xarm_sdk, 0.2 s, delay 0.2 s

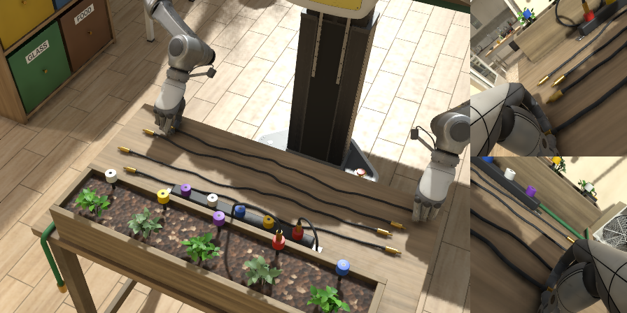R 494 -281 2, 4 -2 -100, 100 1 4, 0, tips 18 40 121, 19 62 122, 7 47 77, -11 44 68. L 489 421 2, 3 2 -100, -100 0 -3, 0, tips 18 -40 121, 19 -61 122, 7 -47 76, -11 -43 68. Base. Camera 1452 369 1097, -62 -29 -72, -43 90 1
right.set_servo_cartesian([493.6, -281.1, 2.1, 177.9, 1.0, 90.3])
right.set_gripper_position(0)
right.move_thumb(18.1, 40.2, 120.9)
right.move_index(19.1, 61.6, 122.1)
right.move_middle(6.8, 46.9, 76.7)
right.move_ring(-10.8, 43.5, 68.4)
left.set_servo_cartesian([488.5, 420.8, 1.8, -178.1, 1.0, -90.0])
left.set_gripper_position(0)
left.move_thumb(18.1, -40.0, 120.7)
left.move_index(19.3, -61.3, 121.6)
left.move_middle(7.0, -47.1, 76.3)
left.move_ring(-11.0, -43.3, 68.4)
base.move(0.0, 0.0, 0.0)

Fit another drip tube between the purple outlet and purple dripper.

right.set_servo_cartesian([488.6, -276.1, 18.6, 177.3, -4.0, 95.9])
right.move_thumb(21.9, 72.9, 102.5)
right.move_index(26.0, 31.3, 99.5)
right.move_middle(6.9, 46.9, 72.1)
right.move_ring(-10.8, 44.1, 63.6)
left.set_servo_cartesian([491.2, 410.9, 24.3, -178.5, -1.0, -85.1])
left.move_thumb(21.8, -72.1, 102.8)
left.move_index(26.2, -32.2, 100.6)
left.move_middle(7.1, -47.2, 71.4)
left.move_ring(-11.0, -44.3, 63.4)
base.move(-0.1, 0.0, 0.0)
